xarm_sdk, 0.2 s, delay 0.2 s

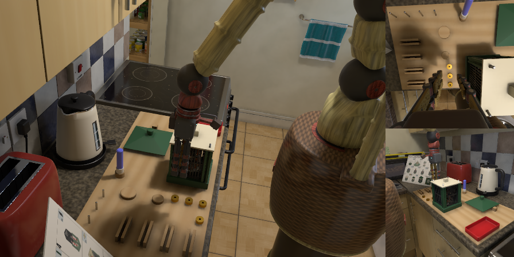R 437 288 1064, 1 1 -100, 27 -96 -1, 40. Camera 115 1074 1738, 30 -79 -54, -90 -42 11
arm.set_servo_cartesian([437.2, 288.1, 1063.6, -179.6, -0.8, 15.4])
arm.set_gripper_position(258)

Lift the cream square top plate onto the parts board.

arm.set_servo_cartesian([437.9, 250.7, 1144.2, -179.8, -0.4, 15.4])
